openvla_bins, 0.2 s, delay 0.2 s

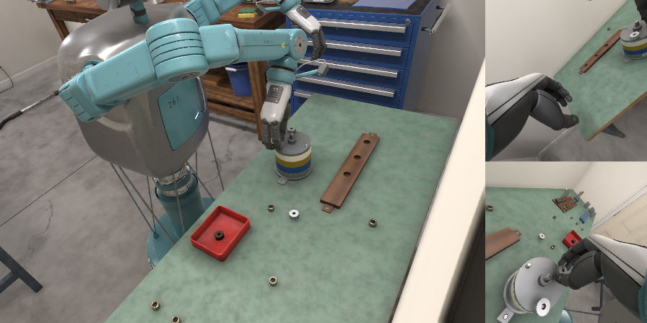R 87 -49 802, 14 75 65, -51 62 -60, 15, tips 14 31 124, 24 60 125, 6 62 126. L 192 -317 991, 14 75 65, -79 -32 53, 30, tips 15 -24 125, 23 -70 126, 6 -69 125. Base. Camera 606, -14 -75 -65

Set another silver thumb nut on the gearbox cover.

128 128 128 117 67 74 53 128 126 128 128 130 128 128 130 128 128 128 128 128 128 128 81 128 128 128 128 128 128 128 128 128 128 128 128
